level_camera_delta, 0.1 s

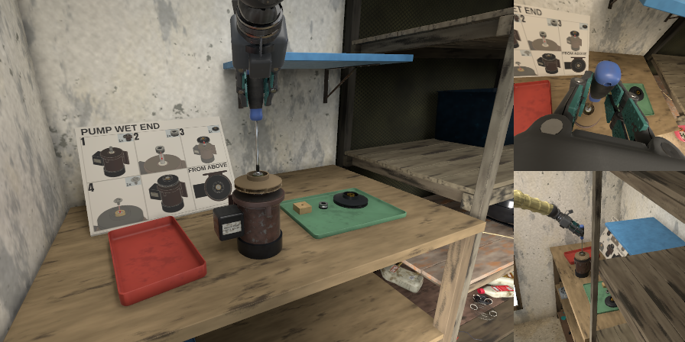R -3 10 554, -5 61 79, 100 -1 7, 32. Camera 365, -1 30 95, 100 3 0

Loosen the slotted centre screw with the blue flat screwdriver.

R501501501499497501468
